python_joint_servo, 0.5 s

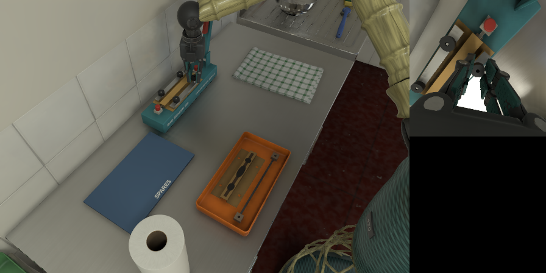R joints 136 52 32 93 -63 -73 -73, 760 -472 103, -1 0 -100, -99 -11 1, 21. Torso joints 607. Base. Camera 520 365 832, 15 -60 -78, -97 -23 -1
arm.servo_j([2.379, 0.911, 0.562, 1.626, -1.101, -1.269, -1.281])
arm.gripper.move(0.021)
torso.move(0.607)
base.move(0.000, 0.000, 0.000)

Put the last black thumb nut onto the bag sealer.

arm.servo_j([2.372, 0.912, 0.557, 1.630, -1.105, -1.255, -1.279])
arm.gripper.move(0.014)
